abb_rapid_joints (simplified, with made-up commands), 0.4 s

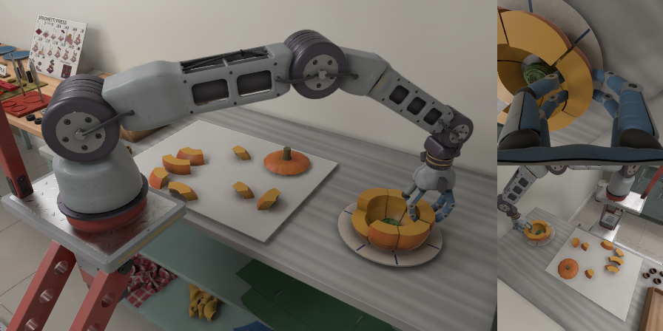R joints 43 77 47 1 57 12, 746 -516 68, 1 1 -100, 56 -83 0, 35, tips 18 -26 146, 18 25 146, -18 25 146, -18 -26 146. Torso joints 552. Base. Camera -193 -627 751, 69 49 -54, 57 -82 -2
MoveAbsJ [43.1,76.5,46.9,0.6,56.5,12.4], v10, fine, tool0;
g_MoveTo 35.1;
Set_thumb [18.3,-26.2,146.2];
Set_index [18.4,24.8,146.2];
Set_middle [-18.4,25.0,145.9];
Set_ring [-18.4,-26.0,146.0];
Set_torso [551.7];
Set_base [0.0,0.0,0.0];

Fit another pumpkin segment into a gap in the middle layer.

MoveAbsJ [43.1,76.6,47.2,0.6,56.2,12.4], v10, fine, tool0;
g_MoveTo 39.6;
Set_thumb [18.2,-28.7,146.3];
Set_index [18.4,27.8,146.5];
Set_middle [-18.4,28.0,146.2];
Set_ring [-18.4,-28.0,146.1];
